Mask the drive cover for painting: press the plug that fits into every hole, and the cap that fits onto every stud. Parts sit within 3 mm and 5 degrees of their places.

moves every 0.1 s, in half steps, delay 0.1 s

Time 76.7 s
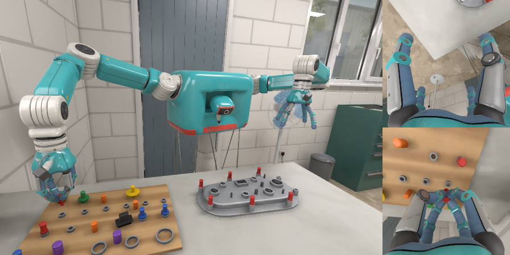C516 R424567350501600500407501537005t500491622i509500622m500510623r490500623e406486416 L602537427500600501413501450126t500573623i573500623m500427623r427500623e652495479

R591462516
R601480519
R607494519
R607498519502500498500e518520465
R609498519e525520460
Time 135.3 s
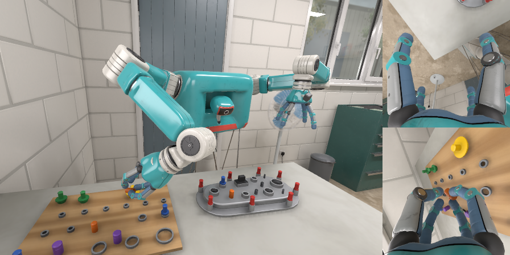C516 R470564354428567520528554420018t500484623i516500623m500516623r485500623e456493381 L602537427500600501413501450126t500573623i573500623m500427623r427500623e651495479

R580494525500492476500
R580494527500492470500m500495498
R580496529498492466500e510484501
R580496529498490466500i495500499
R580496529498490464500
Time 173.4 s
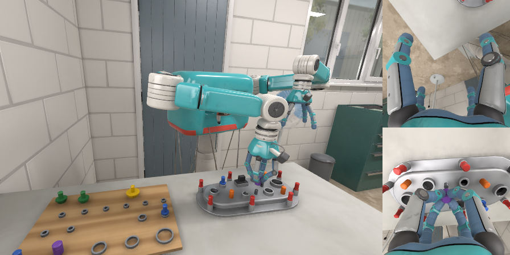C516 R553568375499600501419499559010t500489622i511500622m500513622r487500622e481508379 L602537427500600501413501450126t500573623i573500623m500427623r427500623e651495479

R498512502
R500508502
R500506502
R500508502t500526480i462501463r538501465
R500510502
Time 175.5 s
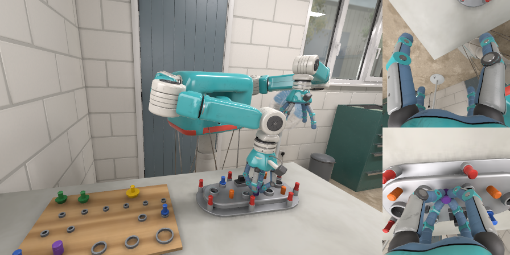C516 R554576375498600500419499559013t500487622i512500623m500514622r486500622e482512380 L602537427500600500413501450126t500573623i573500623m500427623r427500623e651495479

R498498502t500497499i503500499m500503499r497500499
R498498500t500494500i507500500m500506500r495500500
R498496500t500493500i508500500m500507500r493500500
R498492502t500495501i506500501m500505501r495500501
R500482502
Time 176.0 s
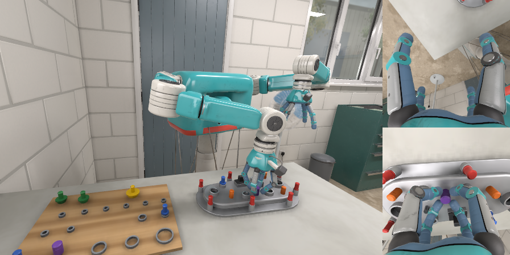C516 R553576375498600500419499559026t500480622i519500623m500520622r480500622e482511379 L602537427500600501413501450126t500573623i573500623m500427623r427500623e651495479

R498472500m500501501
R484458495
R469450490t500501500i499500500m500499500r502500500
R441460478t500506498i491500497m500491497r509500497
R416474468t500501500i499500500m500498500r501500500
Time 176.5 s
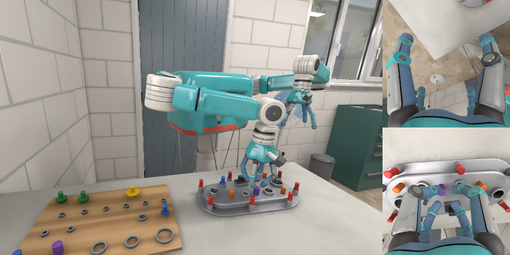C516 R549567373498600499419499559028t500479623i521500623m500521623r479500623e474506379 L602537427500600501413501450126t500573623i573500623m500427623r427500623e651495479

R400486461t500508497i488500495m500488495r511500495
R398494461t500498501i503500501m500503501r497500501
R398498461
R398498461m500506503r494500503
R398496461
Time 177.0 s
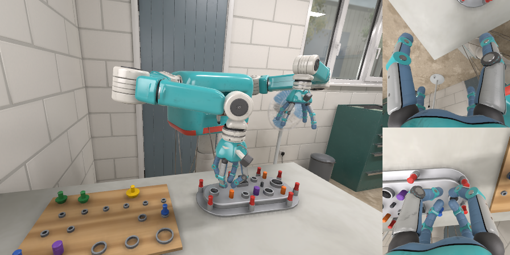C516 R522565362499600499419499559023t500481623i518500622m500518622r482500622e450503381 L602537427500600501413501450126t500573623i573500623m500427623r427500623e651495479

R398496461500500498500
R400498461
R398498461e440484528
R398496461e444482530
R398496461e452484529
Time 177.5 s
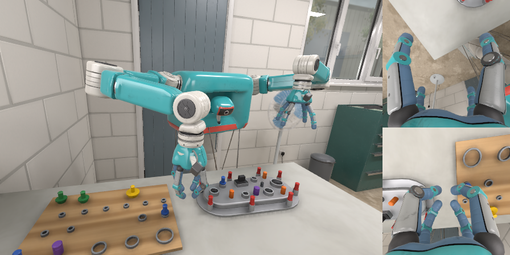C516 R496565350500600500419500559026t500480623i519500623m500520623r480500623e432499389 L602536427500600500413501450126t500573623i573500623m500427623r427500623e651495479

R398498461
R398496461
R400496461
R400496461502502498500
R398498461
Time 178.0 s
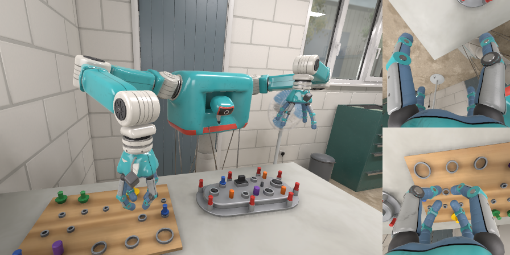C516 R469565339500600500419500559026t500480623i519500623m500520623r480500623e423498395 L602537427500600501413501450126t500573623i573500623m500427623r427500623e651495479

R398500461500500500500
R400504463
R406508464
R422518471
R439524478
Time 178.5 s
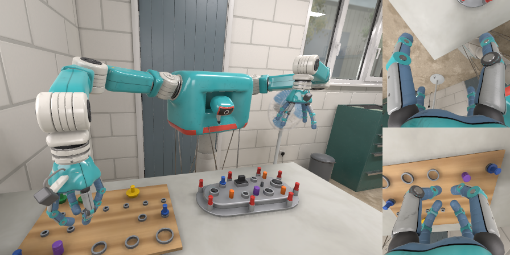C516 R443567327501600501420501559026t500480623i519500623m500520623r480500623e421501396 L602537427500600500413501450126t500573623i573500623m500427623r427500623e651495479

R463524487
R484518495
R496510500
hold
hold
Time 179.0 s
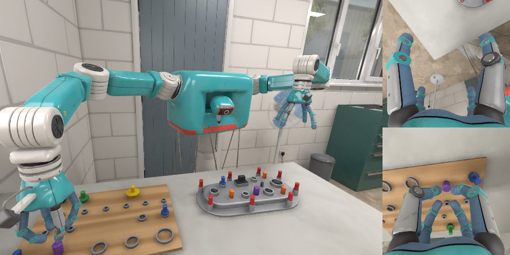C516 R436573324501600500420501559026t500480623i519500623m500520623r480500623e422504395 L602537427500600501413501450126t500573623i573500623m500427623r427500623e651495479

hold
R500506502
R500516500
R498522500
R498522502
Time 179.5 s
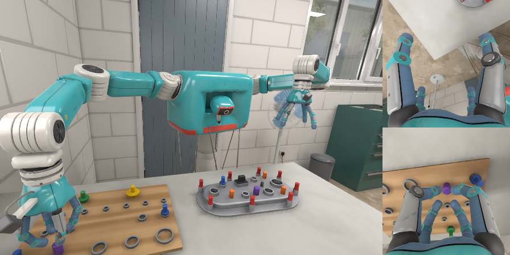C516 R436576324501600500420501559026t500480623i519500623m500520623r480500623e423505394 L602537427500600501413501450126t500573623i573500623m500427623r427500623e651495479

R498520502
R500516502t500504500i497500500m500496500r504500500
R500510502t500505500i496500500m500495500r505500500
R500506502m500495500r505500500
Rt500505500i496500500m500494500r505500500
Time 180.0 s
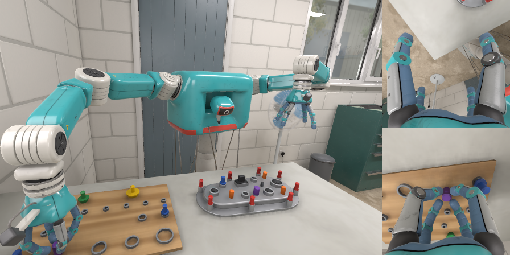C516 R436581324501600500420501559018t500484623i517500623m500516623r484500623e423507394 L602537427500600501413501450126t500573623i573500623m500427623r427500623e651495479

Rt500505500i496500500m500494500r505500500
Rt500503500i496500500m500496500r505500500
R498496500i499500499m500496498r502500499
R498486500t500513492i482500489m500479487r519500488
R502472502t500524483i468500475m500466472r533500473
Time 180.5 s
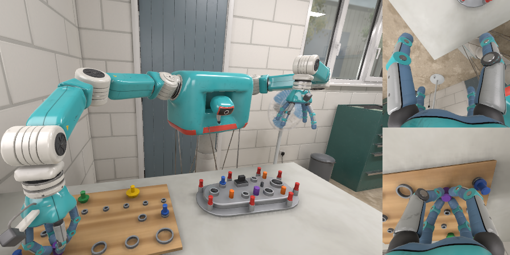C516 R436580324501600500420501559013t500487624i514500623m500513624r487500623e423507394 L602537427500600501413501450126t500573623i573500623m500427623r427500623e651495479

R508448507t500530475i461500464m500460460r539500462
R519432511i462500466m500460462r538500464
R547432521
R572444533500498498500i463500467
R588464540t500528478
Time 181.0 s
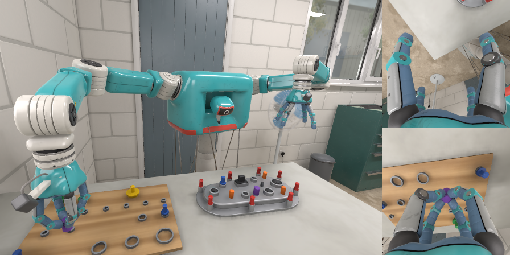C516 R446565329501600500419501559010t500489622i513500622m500512623r489500622e420499397 L602537427500600501413501450126t500573623i573500623m500427623r427500623e651495479

R595482545e502480502
R599494547500498500500
R599498547
R599498547500498500500
R599498547
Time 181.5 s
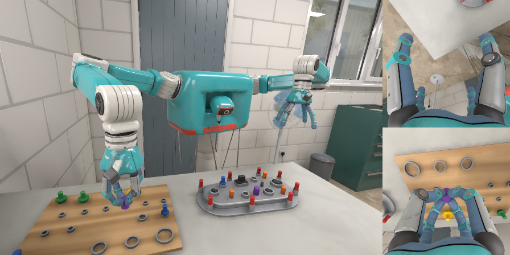C516 R472563342501600500418501557010t500488622i513500622m500512623r489500622e423496395 L602537427500600501413501450126t500573623i573500623m500427623r427500623e651495479

R599498547502498498500
R599498547502496498500
R599498547
R601498547500498500500
R599498549500498500500e556508470
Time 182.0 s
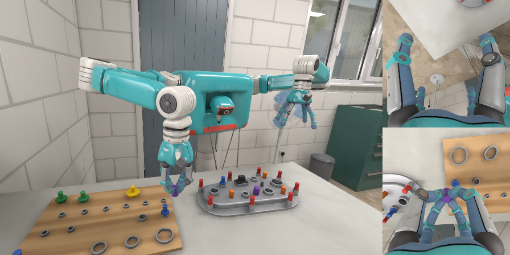C516 R499563355501600501417500556010t500488622i513500622m500512623r489500622e434500388 L602537427501600501413501450126t500573623i573500623m500427623r427500623e651495479

R599498549500496500500e564502470
R599498547e570510471
R599498547500498500500e576514473
R599498549
R599498549500498500500
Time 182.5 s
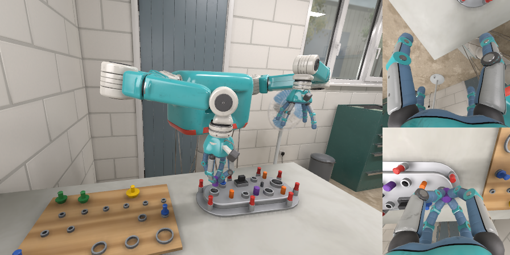C516 R525563368500600501416499554010t500488622i513500622m500512623r489500622e453502380 L602537427501600501413501450126t500573623i573500623m500427623r427500623e651495479

R599496547500496498500
R597496547
R597498549500498500500
R595500547498498500500
R582504540498498500500
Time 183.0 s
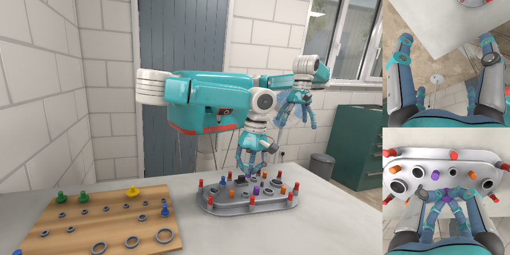C516 R552563381500600501414500551010t500488622i513500622m500512623r489500622e478505379 L602537427500600501413501450126t500573623i573500623m500427623r427500623e651495479

R564508532
R539510521
R519510511
R508506505
hold
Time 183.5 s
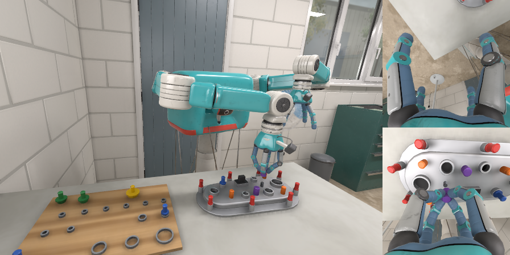C516 R562566386500600500414500551010t500488622i513500622m500512623r489500622e489507381 L602537427500600501413501450126t500573623i573500623m500427623r427500623e651495479

hold
hold
R498506504
R498514504
R500516504502498498500
R500516502
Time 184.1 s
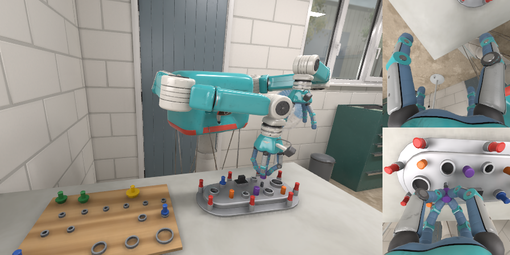C516 R562569386500600501414500551010t500488622i513500622m500512623r489500622e489509381 L602537427500600501413501450126t500573623i573500623m500427623r427500623e651495479

R498512502500500500500
R498508502
R500506502
R500508502
R500510500
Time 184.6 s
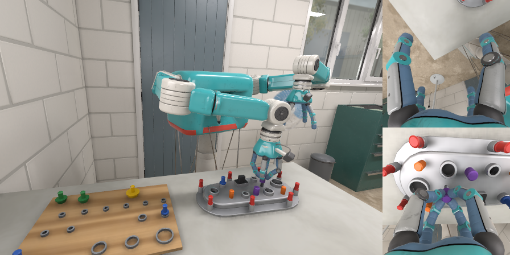C516 R562572387500600501414500551010t500488622i513500622m500512623r489500622e489511381 L602537427500600501413501450126t500573623i573500623m500427623r427500623e651495479

R498510500
R498512502
R498514502
R498514502
R496512502500500502500
